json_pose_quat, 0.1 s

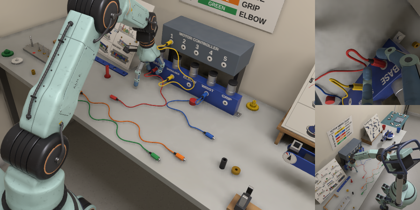R 586 134 45, 26 0 -97, 97 1 26, 84, tips 0 -98 136, 23 13 147, -23 13 147. Base. Camera -253 -500 729, 63 44 -64, 62 -78 8
{"arm": {"position": [0.586, 0.134, 0.045], "rotation": [0.093, 0.697, 0.705, 0.089], "gripper": 0.084, "thumb": [0.000, -0.098, 0.136], "index": [0.023, 0.013, 0.147], "middle": [-0.023, 0.013, 0.147]}, "base": [0.000, 0.000, 0.000]}

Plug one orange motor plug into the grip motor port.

{"arm": {"gripper": 0.088, "thumb": [0.000, -0.105, 0.133], "middle": [-0.023, 0.013, 0.146]}}
